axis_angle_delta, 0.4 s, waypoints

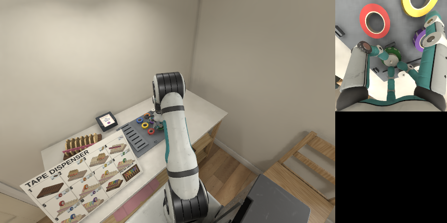R 547 -294 819, 0 -1 -100, 14 -99 1, 29, tips 0 -23 132, 100 -33 139, 14 18 132, -13 18 133, -105 -34 136. Base. Camera 4 129 1599, 54 -50 -68, -67 -74 0

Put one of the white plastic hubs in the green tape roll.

position: -0.1 0.0 -0.5; gripper: 1.4; thumb: 0.0 0.2 -0.2; index: 0.0 0.0 0.0; middle: -0.1 -0.2 -0.1; ring: 0.1 -0.2 -0.2; little: 0.0 0.0 0.0
